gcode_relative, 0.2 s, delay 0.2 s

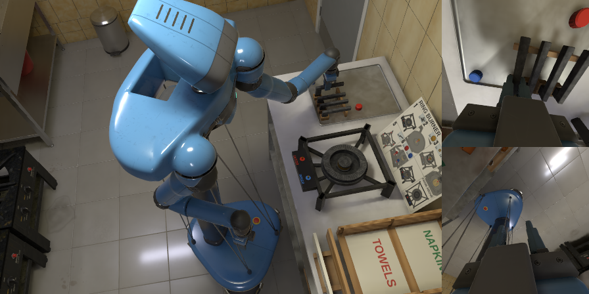R 195 -216 109, 0 0 -100, 0 -100 0, 44. L 303 708 87, 0 0 -100, 49 -87 0, 13. Base. Camera 500 -715 1716, -30 47 -83, 92 37 -12

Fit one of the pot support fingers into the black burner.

T2 G91 G1 X22.3 Y-27.8 Z34.7 A0.4 B-0.5 C8.8 S0.4
